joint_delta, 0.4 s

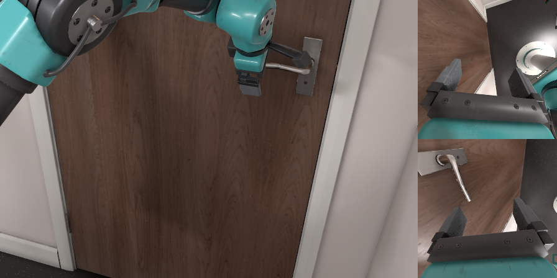R joints -25 44 80 -12 33 -107, 756 21 1069, 42 37 -83, -56 -61 -56, 94. L joints -27 -5 127 -29 42 156, 446 193 1194, 43 -17 -89, -84 -44 -32, 94. Camera 226 -776 1581, 38 71 -59, 90 -44 4

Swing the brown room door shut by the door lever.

R503462560496481502500 L499500500498500502500
